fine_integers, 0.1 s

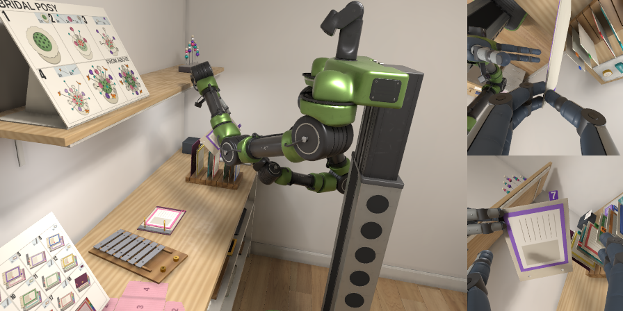R 407 -278 300, 67 -74 11, -41 -48 -77, 126, tips 0 -81 142, 12 80 144, -12 79 143. L 458 -305 395, -51 -30 -81, 60 -80 -8, 0, tips 0 7 144, 12 -6 146, -12 -7 146. Base. Camera 155 1095 760, 17 -92 -36, -98 -20 6
40697,-27812,30016,-13480,15733,-23024,12610,0,-8089,14242,1151,7965,14366,-1151,7941,14336,45776,-30520,39496,27205,9453,-9141,0,0,711,14419,1152,-571,14571,-1152,-690,14598,0,0,0

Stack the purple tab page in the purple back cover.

42500,-25960,30412,-14056,15507,-22764,12610,0,-8122,14180,1151,8021,14310,-1152,7956,14342,44869,-30364,40581,28121,9173,-8816,0,0,-1500,13036,1151,1039,13774,-1151,1194,13567,-7,-8,1
